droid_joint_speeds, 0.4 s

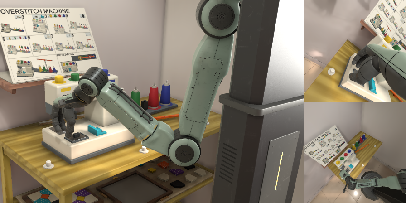R joints -50 3 127 -32 -94 32, 456 290 128, 16 -2 -99, 98 8 16, 31, tips 19 31 148, 31 81 149, 8 81 150, -13 49 79. Torso joints 594. Base. Camera -598 759 615, 74 -60 -31, -61 -79 6

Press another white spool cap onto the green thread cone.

[0.02, 0.01, -0.41, 0.33, 0.43, -0.11, 0.74, 0.000, 0.000, 0.000, 0.000, 0.000, 0.000, 0.000, 0.000, 0.000, 0.000, 0.000, 0.000, 0.000, 0.000, 0.000, 0.000]
